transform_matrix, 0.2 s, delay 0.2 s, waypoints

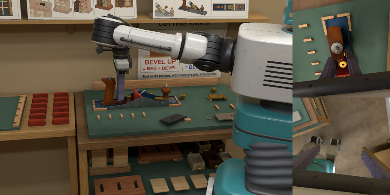R 269 -200 302, 0 0 -100, 0 -100 0, 128. L 290 600 65, 0 0 -100, 90 45 0, 28. Base. Camera -977 162 682, 88 23 -42, 27 -96 4
right matrix: 1.000 0.000 0.000 0.269 0.000 -1.000 0.000 -0.200 0.000 0.000 -1.000 0.302; gripper: 0.128
left matrix: -0.445 0.895 -0.004 0.290 0.895 0.445 0.000 0.600 0.002 -0.003 -1.000 0.065; gripper: 0.028
base: 0.000 0.000 0.000

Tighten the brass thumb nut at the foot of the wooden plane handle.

right matrix: 1.000 -0.001 0.000 0.269 -0.001 -1.000 0.001 -0.201 0.000 -0.001 -1.000 0.301
left matrix: -0.739 0.674 -0.005 0.292 0.674 0.739 -0.001 0.602 0.003 -0.004 -1.000 0.065; gripper: 0.017
